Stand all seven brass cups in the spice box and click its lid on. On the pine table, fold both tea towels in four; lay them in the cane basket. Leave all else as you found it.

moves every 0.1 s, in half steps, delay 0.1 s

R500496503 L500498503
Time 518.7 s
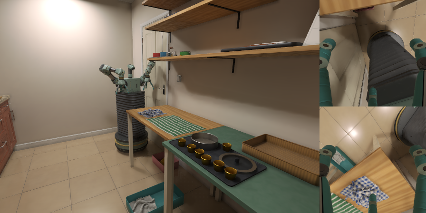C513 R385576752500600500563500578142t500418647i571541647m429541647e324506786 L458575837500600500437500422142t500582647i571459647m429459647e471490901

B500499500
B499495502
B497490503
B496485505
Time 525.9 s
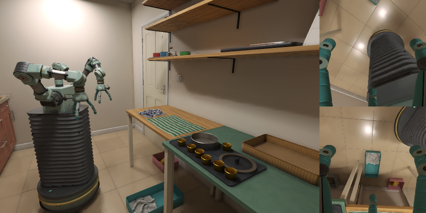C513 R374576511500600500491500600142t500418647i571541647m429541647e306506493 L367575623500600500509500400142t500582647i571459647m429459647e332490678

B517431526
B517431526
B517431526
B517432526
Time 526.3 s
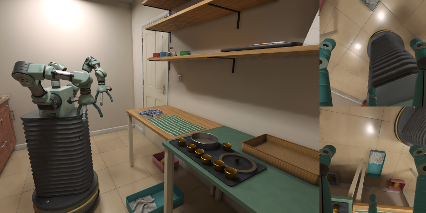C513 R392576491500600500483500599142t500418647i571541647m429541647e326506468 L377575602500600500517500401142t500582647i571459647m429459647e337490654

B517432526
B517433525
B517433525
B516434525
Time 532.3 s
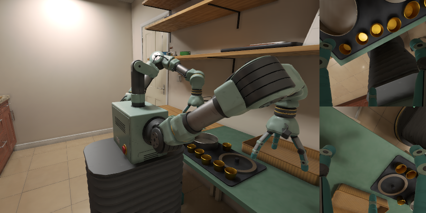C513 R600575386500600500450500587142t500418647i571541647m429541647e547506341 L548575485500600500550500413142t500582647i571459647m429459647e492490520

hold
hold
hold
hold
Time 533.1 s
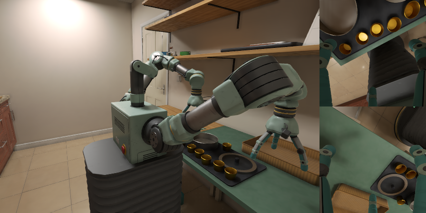C513 R601576386500600500450500587142t500418647i571541647m429541647e547506341 L548575485500600500550500413139t500578647i567461647m433461647e493490520

L493508512t500491500i491505500m509505500
L490510518t500494500i490506500m510506500
L489512521t500495500i490506500m510506500
L488514523t500495500i491505500m509505500
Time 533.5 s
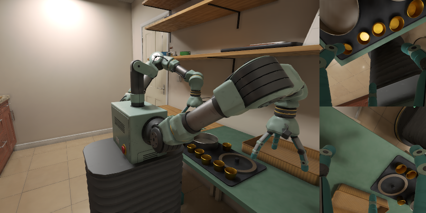C513 R601576386500600500450500587142t500418647i571541647m429541647e547506341 L547577488500600500550500413109t500565647i553469647m447469647e492490523

L486516522t500493500i490506500m510506500
L486516522t500492500i490506500m510506500
L486514522t500492500i490506500m510506500
L487514525t500492500i490506500m510506500
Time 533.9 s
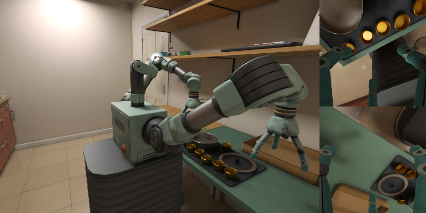C513 R601576386500600500450500587142t500418647i571541647m429541647e547506341 L546580492500600500550500413086t500556647i542476647m458476647e491491526

L488514523t500492500i490506500m510506500
L487514525t500491500i489506500m511506500
L486514522t500490500i489506500m511506500
L488514523t500488500i489506500m511506500
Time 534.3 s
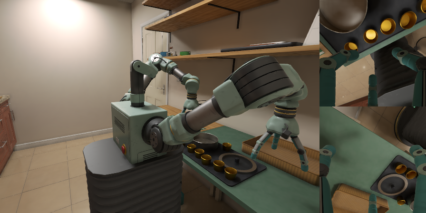C513 R601576386500600500450500587142t500418647i571541647m429541647e547506341 L544583496500600500550500413060t500546647i530483647m470483647e490492529

L488514523t500488500i489507500m511507500
L487516525t500487500i489507500m511507500e499518530
L486516524t500487499i489506499m511506499e499520534
L486516522500498500500t500487499i494503499m506503499
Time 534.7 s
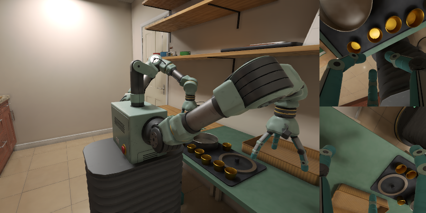C513 R601576386500600500450500587142t500418647i571541647m429541647e547507341 L542586500500600500550500413030t500530647i517490647m483490647e489495534

L486514522t500487500i495502500m505502500
L488514523t500488500i498501500m502501500
L488514523t500496498i492505496m508505496e497518529
L488514523t500497500i499501500m501501500e497524533
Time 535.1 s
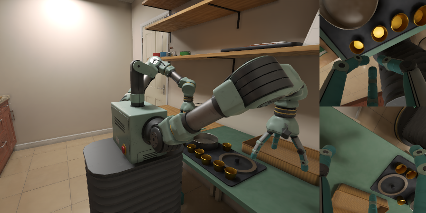C513 R601576386500600500450500587142t500418647i571541647m429541647e547506341 L541589504500600500551500414013t500516646i512493646m488493646e488497538

L488514523t500495498i494504497m506504497e496524535
L487514525t500488495i488507493m512507493
L488514523t500499501i502499501m498499501
L486516522
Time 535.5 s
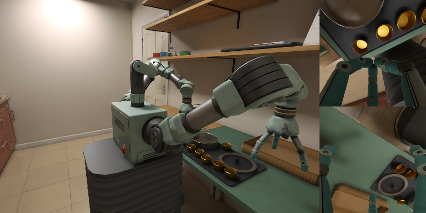C513 R601576386500600500450500587142t500418647i571541647m429541647e547506341 L539592508500600500551500414000t500510644i507497643m494497643e487500543

L486516522e495520528
L486516522e495526533
L488514523e495528533
L489516521e497526529
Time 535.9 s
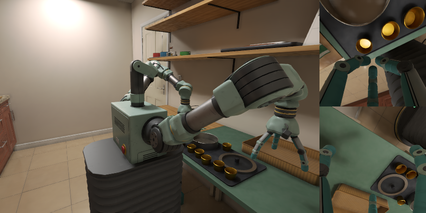C513 R601576386500600500450500587142t500418647i571541647m429541647e547507341 L537595512500600500551500414011t500514647i512493646m488493646e486503548

L490518520e497526527
L489520515e500526526
L490522513e503528525
L494522510
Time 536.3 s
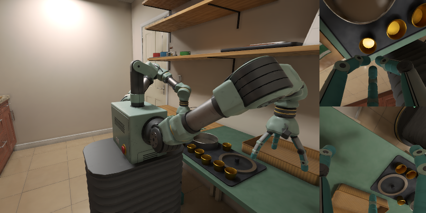C513 R601576386500600500450500587142t500418647i571541647m429541647e547507341 L536599515500600500551500414011t500514647i512493646m488493646e485508552

L494524508
L495526507
L493528506
L493528506
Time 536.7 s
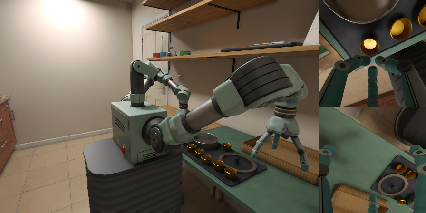C513 R601576386500600500450500587142t500418647i571541647m429541647e547507341 L535603516500600500551500414011t500514647i512493646m488493646e486511554

L493526506e508526516
L496524505e508530518
L496522505e508532518
L497518503
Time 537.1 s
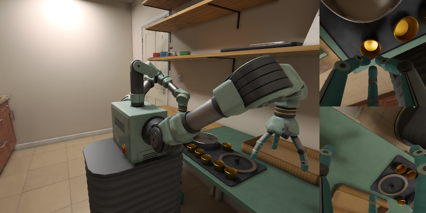C513 R601576386500600500450500587142t500418647i571541647m429541647e547507341 L535608517500600500551500414011t500514647i512493646m488493646e488515557

L497514503
L495510502
L497508503
hold
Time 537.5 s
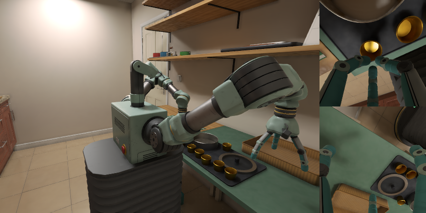C513 R601576386500600500450500587142t500418647i571541647m429541647e547507341 L535611517500600500551500414011t500514647i512493646m488493646e488517558

hold
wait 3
L496498500
L494496500
hold
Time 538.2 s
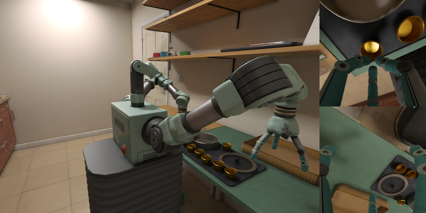C513 R601576386500600500450500587142t500418647i571541647m429541647e547507341 L535611517500600500551500414011t500514647i512493646m488493646e488517558

hold
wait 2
L496502505t500503500i503498500m497498500
L494506508
L492512514
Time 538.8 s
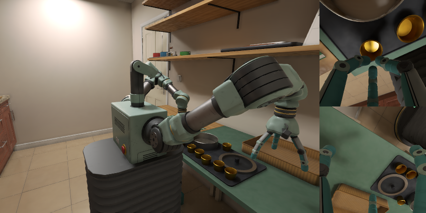C513 R601576386500600500450500587142t500418647i571541647m429541647e547507341 L534611517500600500551500414014t500516647i513493646m487493646e488518558

L490516518499500497500e492524520
L489518521e489532526
L490520524e489536528
L490522524e490534524
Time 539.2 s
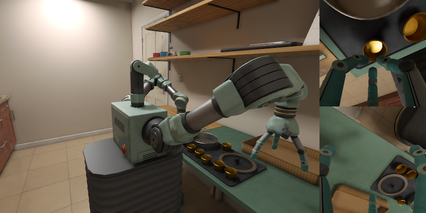C513 R601576386500600500450500587142t500418647i571541647m429541647e547506341 L533614521500600500551499414018t500517647i515492646m485492646e486522562

L491524522500498500500e493534523
L491526516e496536520
L494528510e502536516
L496528505
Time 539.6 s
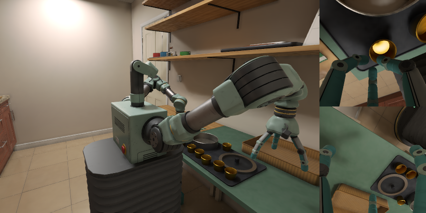C513 R601576386500600500450500587142t500418647i571541647m429541647e547507341 L532619524500600500551499414018t500517647i515492646m485492646e485528566

L497524503
L497520501
L497514501
L498508499
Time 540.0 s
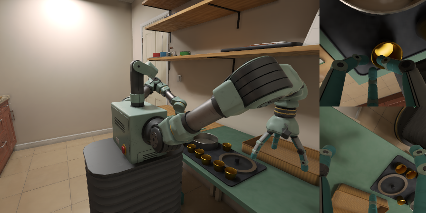C513 R601576386500600500450500587142t500418647i571541647m429541647e547507341 L532623524500600500551499414018t500517647i515492646m485492646e486531566

hold
hold
hold
L497498501t500495500i497502500m503502500
Li496502500m504502500
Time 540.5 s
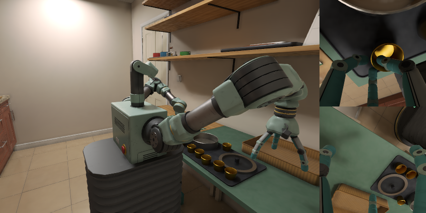C513 R601576386500600500450500587142t500418647i571541647m429541647e547507341 L532624524500600500551499414018t500517647i515492646m485492646e486531566

Lt500494500
Lt500494500i496502500m504502500
Lt500494500i496502500m504502500
Lt500494499i496502500m504502500
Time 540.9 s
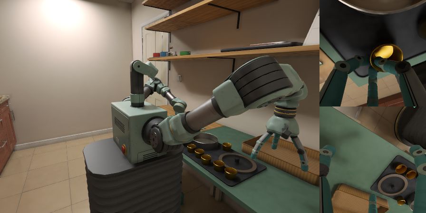C513 R601576386500600500450500587142t500418647i571541647m429541647e547507341 L532624524500600500551499414007t500510647i511494647m489494647e486531566

Lt500498499i499501499m501501499
Lt500495496i494504496m505504496
Lt500491495i490507493m510507493
Lt500488494i487509492m513509492
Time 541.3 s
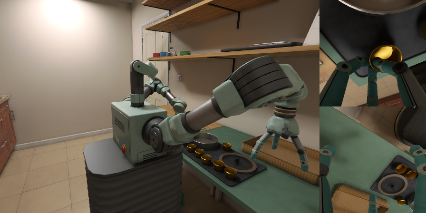C513 R601576386500600500450500587142t500418647i571541647m429541647e547507341 L532624524500600500551499414003t500508647i508494646m492494646e486531566

Li490508493m511508493
Lt500489494m509508494
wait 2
L497490501
L497482501
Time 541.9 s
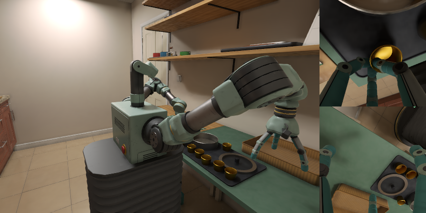C513 R601576386500600500450500587142t500418647i571541647m429541647e547507341 L532624524500600500551499414000t500507646i507495645m494494645e486531566

L497470501i491509494m508509494
L498460499
L498448499
L498438499
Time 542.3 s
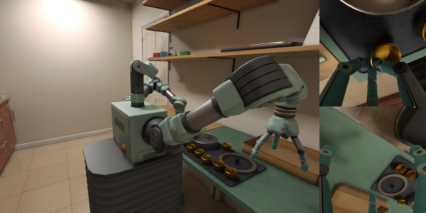C513 R601576386500600500450500587142t500418647i571541647m429541647e547507341 L532618524500600500551500414000t500508647i507495645m494495645e484528566

L498434499500502500500
L500436500i492509494m507509495
L512446498
L524460495
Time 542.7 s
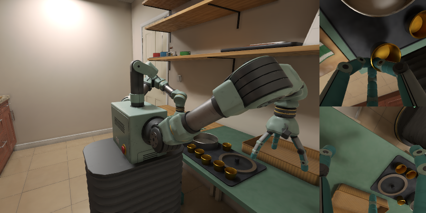C513 R601576386500600500450500587142t500418647i571541647m429541647e547507341 L533607524501600500550499414000t500508647i507495645m494495645e481522565

L541476491
L552488489
L559494488
L562498487
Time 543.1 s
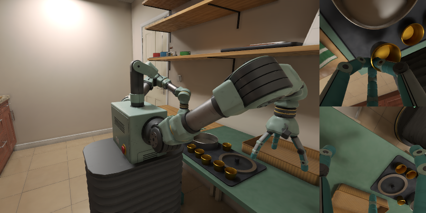C513 R601576386500600500450500587142t500418647i571541647m429541647e547507341 L541604523500600500550500414000t500508647i507496645m494495645e487521561

L562498487i493509494m506510494
L562498487
L561498489
L561498489
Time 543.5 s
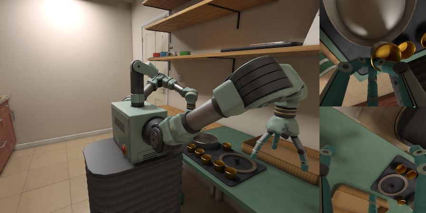C513 R601576386500600500450500587142t500418647i571541647m429541647e547507341 L552604520500600500550500414000t500509647i507496645m493496645e496522556

L561498489
L562498487t500487493i493508495m505509495
L562496487
L562496487
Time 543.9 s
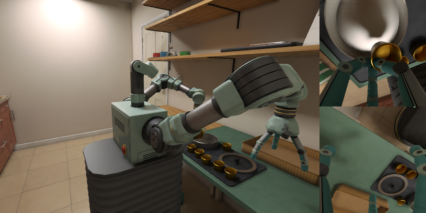C513 R601576386500600500450500587142t500418647i571541647m429541647e547507341 L564605518500600500550500414000t500508647i507496645m493496645e504524550

L561496489
L559498488
L552500489
L545502491
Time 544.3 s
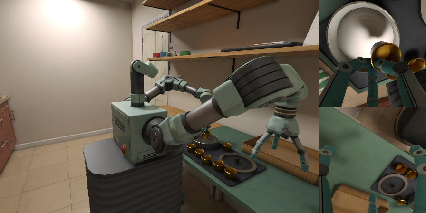C513 R601576386500600500450500587142t500418647i571541647m429541647e547507341 L574605516500600500550500414000t500508647i507496645m493496645e512527543

L534504492
L524508495i494509495m504510496
L512510498
L504510502
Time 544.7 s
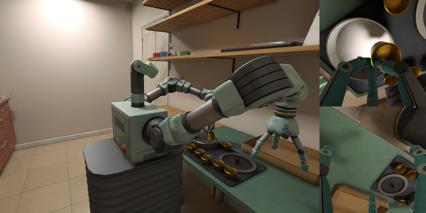C513 R601576386500600500450500587142t500418647i571541647m429541647e547507341 L580606515500600500550500414000t500509647i507496645m493496645e516529540

L499508502
hold
hold
hold
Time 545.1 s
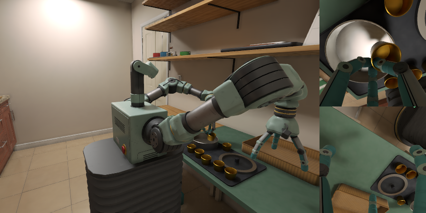C513 R601576386500600500450500587142t500418647i571541647m429541647e547506341 L580607515500600500550500414000t500509647i507496645m493496645e516530540

L496500500
L496504500
L497508501
L497512501
L497514503t500486492i495509495
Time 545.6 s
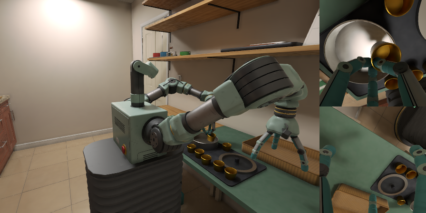C513 R601576386500600500450500587142t500418647i571541647m429541647e547507341 L580609515500600500550500414000t500509647i507496645m493496645e516531540

L497518503502498501500
L497520503
L497522501
L497522501
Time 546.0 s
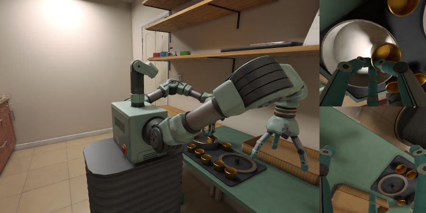C513 R601576386500600500450500587142t500418647i571541647m429541647e547507341 L580613515500600501551501414000t500509647i507496645m493496645e517533540

L497522501
L497522501
L497522501
L497524501
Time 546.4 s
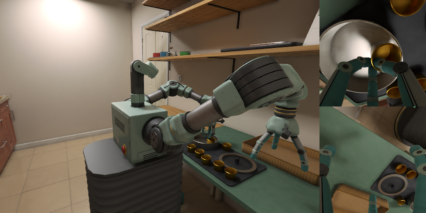C513 R601576386500600500450500587142t500418647i571541647m429541647e547507341 L580617515500600501551501414000t500509647i507496645m493496645e518536541

L497522501
L497520501
L496516500
L496514498
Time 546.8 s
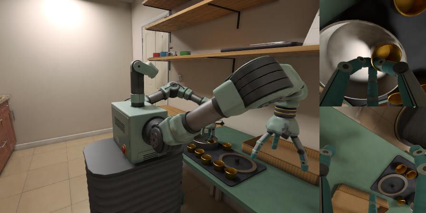C513 R601576386500600500450500587142t500418647i571541647m429541647e547507341 L580621515500600501551501414000t500508647i507496645m493496645e519538541

L499512497
L499508497
L499506497
hold
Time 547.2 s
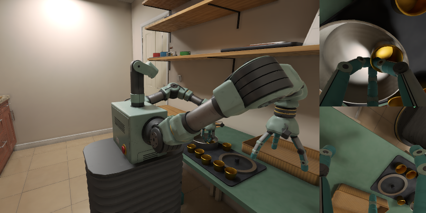C513 R601576386500600500450500587142t500418647i571541647m429541647e547507341 L580623515500600501551501414001t500508647i507496645m493496645e519540541

L498500499
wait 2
Lt500493496i498505498m502505498
Lt500501500i499500500m500501500
Lt500502500i501499500m499499500
Lt500503500i503499500m497499500
